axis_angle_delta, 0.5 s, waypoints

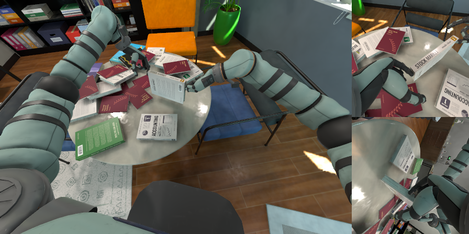R 571 62 892, 56 61 -56, -79 60 -14, 34, tips 13 3 105, 12 62 104, 5 36 62. L 583 276 907, -64 -29 -71, -76 38 53, 34, tips 13 -3 104, 16 -64 105, 5 -36 62. Base. Head 13 46. Camera 188 19 1264, 49 16 -86, 22 -97 -5

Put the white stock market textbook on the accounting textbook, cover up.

right position: 0.0 0.6 0.2; rotation: 0.85 -0.53 -0.03 0.6; gripper: 4.9; thumb: 0.0 0.0 0.0; index: -0.4 3.2 -0.4; middle: 0.0 0.1 0.0
left position: -0.3 -0.6 0.2; rotation: -0.86 0.29 -0.42 1.2; gripper: 4.3; thumb: 0.0 0.0 0.0; index: 0.7 -1.8 -0.1; middle: 0.0 0.0 0.1
base: 0.0 0.0 0.0
